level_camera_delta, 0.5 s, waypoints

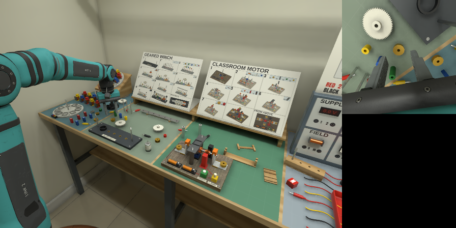R -332 495 910, 0 100 0, -87 0 -49, 43. Camera 558, 0 49 87, 100 -1 0

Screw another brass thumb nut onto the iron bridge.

R500547501500500500496
